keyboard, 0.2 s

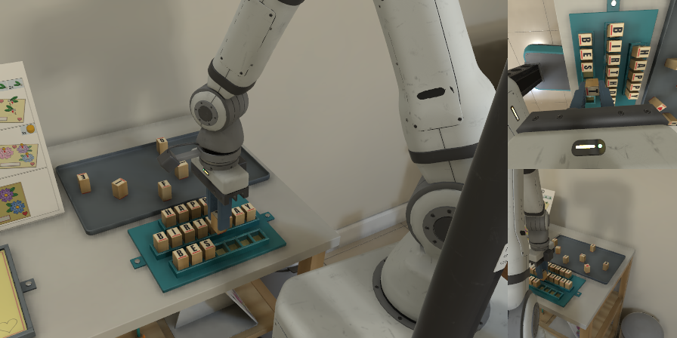R -34 583 696, 0 100 0, -56 0 83, 23. Base. Camera 670, 3 57 82, 100 -5 0

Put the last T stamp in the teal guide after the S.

> d1 f15 s4 e1 x9
